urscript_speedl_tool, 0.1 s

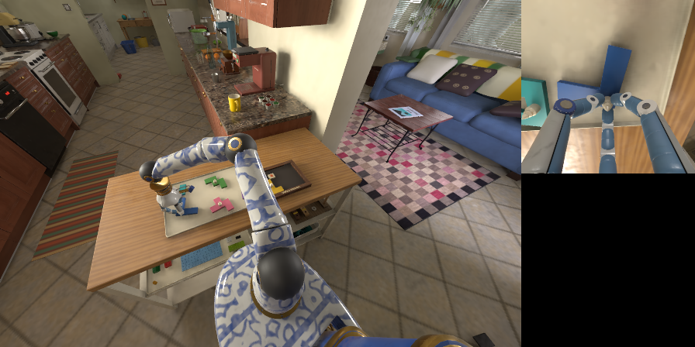R -367 683 403, 0 100 0, -16 0 -99, 12, tips 0 -14 146, 11 6 146, -13 7 146. Base. Camera 714, 0 74 68, 100 0 0

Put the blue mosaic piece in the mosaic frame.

speedl(in_tool([0.011, -0.001, -0.100, 0.00, 0.00, 0.00]), a=5)
rq_move(255)
set_thumb([0.000, 0.000, 0.000])
set_index([0.000, 0.000, 0.000])
set_middle([0.000, 0.000, 0.000])
set_base([0.000, 0.000, 0.00])
